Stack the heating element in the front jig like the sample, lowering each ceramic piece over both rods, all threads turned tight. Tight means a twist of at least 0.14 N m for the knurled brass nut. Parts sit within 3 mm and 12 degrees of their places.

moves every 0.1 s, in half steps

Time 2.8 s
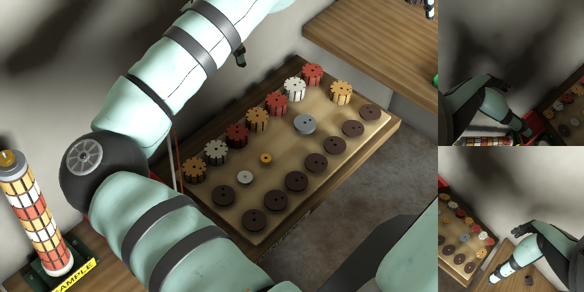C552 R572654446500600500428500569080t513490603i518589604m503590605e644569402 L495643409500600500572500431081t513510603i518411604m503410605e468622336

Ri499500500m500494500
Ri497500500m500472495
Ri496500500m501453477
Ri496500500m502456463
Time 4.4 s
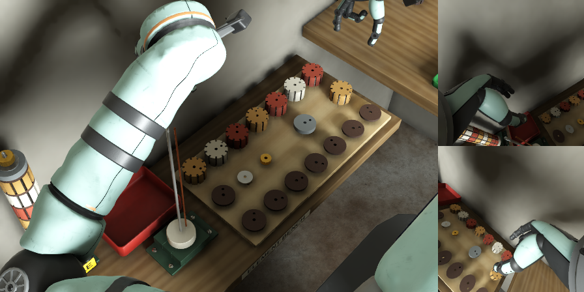C552 R555679454487596477420503559036t513506605i513573605m505536562e647613425 L480642391523593527574501433047t513490604i518431605m504430605e452637311

R441586523480488516500t500513500i501480498m500500498 L444496430527496477500t500497500i500503500m500504500e487570396
R441586523480488516500t500502500i500497500m500501500 L442498430527498475500t500488498i500509499m500506499e501570397
R441586523480488516500t501516498i501488498m500500499 L444500432527498475500t499505500i500499500m500501500e509566396
R440586525480486516500t500496499i499510500m500500501 L446500435525496475500e519562402
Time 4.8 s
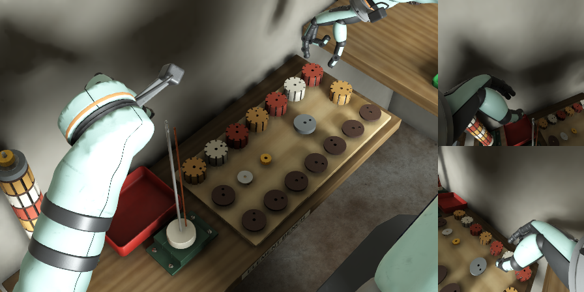C552 R543696458480590461415503552025t513512605i513563605m505537562e635643429 L469642379537582544576501435032t513481603i518438605m504435605e451652287

R440586527480488516500 L448500435525496475500t500506501e530558409
R442584525482488514500 L450500435527498477500e537556416
R447578523484488514500 L451500439525498479500e539550430
R458558517489492511500t500498500 L464498453518496484500e532534456
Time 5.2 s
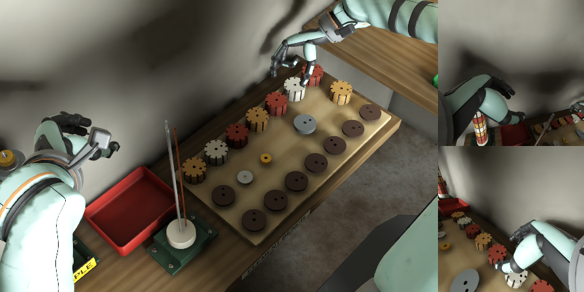C552 R530715463475579445409501542033t513508604i513571605m505536562e610661428 L458642365549563560577501436040t513487604i518435605m504434605e459664268

R471536508493496505500 L478498471511498489500
R487516504498498502500 L492498485507500495500
hold
hold
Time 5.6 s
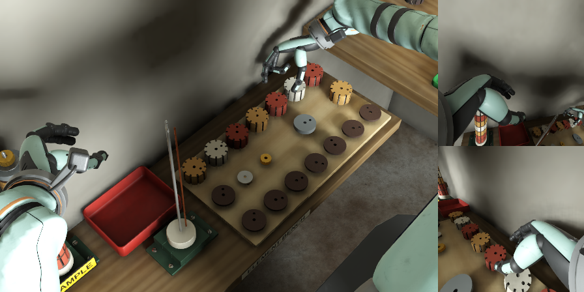C552 R526721464474577441408500540034t513507604i512571605m505536562e598662427 L455641362551557564578500437040t513487604i518435605m504434605e462667264

hold
R500496498
hold
L500498498
hold
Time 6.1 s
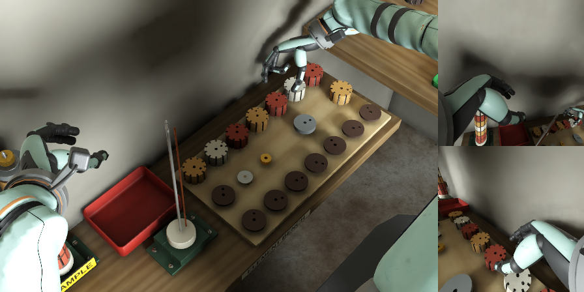C552 R526721465474577441408500540034t513507604i512571605m505536562e599662427 L455642362551557564578500437040t513487604i518435605m504434605e462667264

hold
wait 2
R502494496 L502494498
R502492496
L502496496
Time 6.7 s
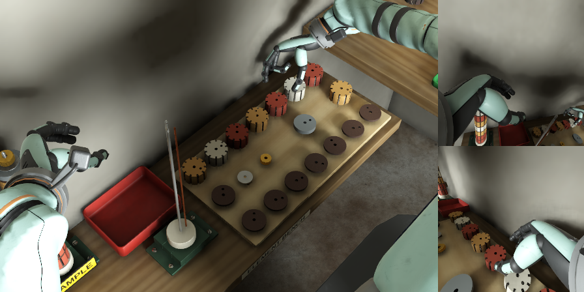C552 R526720464474577442408500540034t513507604i512571605m505536562e600662427 L455641362551557564578500437040t513487604i518435605m504434605e462667264

hold
hold
R496500485
R493508473
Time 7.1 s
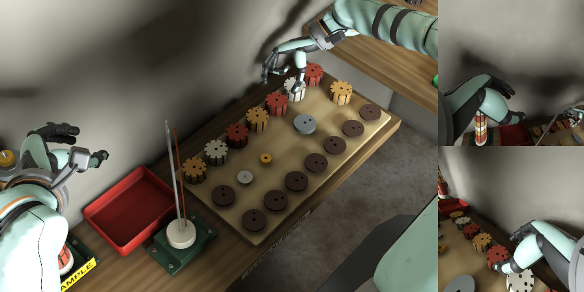C552 R526720463474577442408500540034t513507604i512571605m505536562e600663427 L455641362551557564578500437040t513487604i518435605m504434605e462667264

R493520473
R495528479
R497526490
R499518496
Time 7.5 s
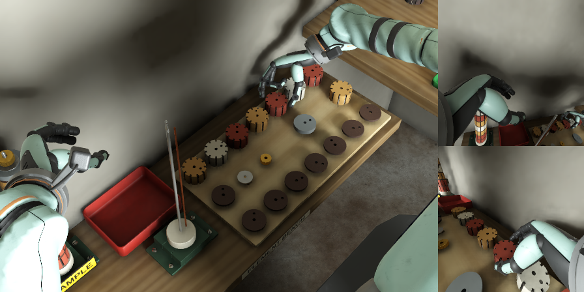C552 R525727459474577441408500540034t513507604i512571605m505536562e599666424 L455641362551557564578500437040t513487604i518435605m504434605e462667264

R500508498
hold
hold
Rt500504500i500496500
Rt500506500i500494500
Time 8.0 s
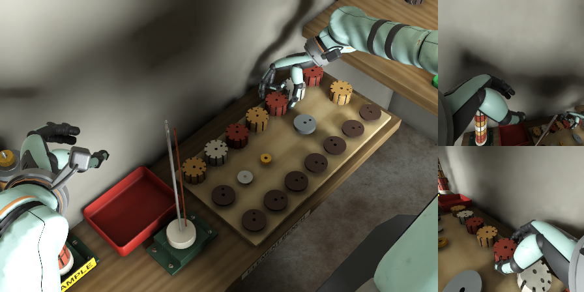C552 R525728459474577442408500540032t513509604i512569605m505536562e598666424 L455641362551557564578500437040t513487604i518435605m504434605e462667264

hold
Rt500505500i500495500
Rt500500501i500500501
Rt500506500i501494500m500500499
Rt501512498i502487498m500500497
Rt501517497i502483497
R502492498m500500497
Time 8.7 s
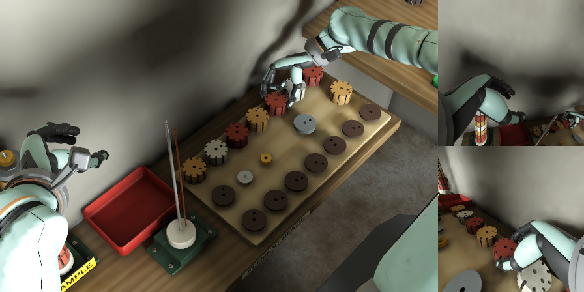C552 R525728459474577442408500540025t513513604i513565605m505537560e598666424 L455641362551557564578500437040t513487604i518435605m504434605e462667264

R502474498t501517497i501483497m500500497
R501450494
R492426483500504500500m500500497
R482412467500506502500e560470516
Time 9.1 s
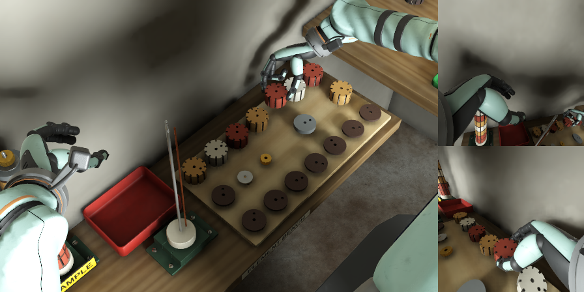C552 R524718458474577442409500542025t513513604i512564605m505537557e606664426 L455641362551557564578500437040t513487604i518435605m504434605e462667264

R476414451500508502500
R469418440498510500500m500500498
R466420435498510500500
R466422435500510502500
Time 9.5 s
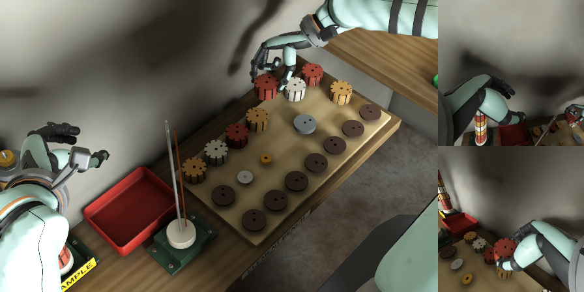C552 R517700446470577444412500548025t513513604i512564605m505537554e617655430 L455641362551557564578500437040t513487604i518435605m504434605e462667264

R466424435500510502500m500501499
R466422435498510502500
R466422437498510502500
R466422437498510500500
